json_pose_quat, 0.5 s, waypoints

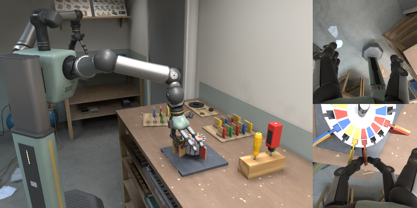R -28 -817 107, -3 -14 -99, -38 -92 14, 4, tips 0 -10 145, 23 104 128, 0 11 147, -23 104 128. L 606 239 375, 0 0 -100, 0 -100 0, 126, tips 0 76 145, 23 -74 147, 0 -74 147, -23 -74 147. Base. Camera -987 -1121 678, 86 38 -35, 40 -92 -1
{"right": {"position": [-0.028, -0.817, 0.107], "rotation": [0.072, 0.979, -0.192, -0.003], "gripper": 0.004, "thumb": [0.000, -0.010, 0.145], "index": [0.023, 0.104, 0.128], "middle": [0.000, 0.011, 0.147], "ring": [-0.023, 0.104, 0.128]}, "left": {"position": [0.606, 0.239, 0.375], "rotation": [0.001, -1.000, 0.000, 0.001], "gripper": 0.126, "thumb": [0.000, 0.076, 0.145], "index": [0.023, -0.074, 0.147], "middle": [0.000, -0.074, 0.147], "ring": [-0.023, -0.074, 0.147]}, "base": [0.000, 0.000, 0.000]}

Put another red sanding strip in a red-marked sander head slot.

{"right": {"position": [-0.025, -0.817, 0.129], "rotation": [0.071, 0.981, -0.181, -0.003], "gripper": 0.008, "thumb": [0.000, -0.013, 0.145], "index": [0.023, 0.103, 0.128], "middle": [0.000, 0.014, 0.147], "ring": [-0.023, 0.103, 0.128]}, "left": {"rotation": [0.000, -1.000, 0.000, 0.000]}}
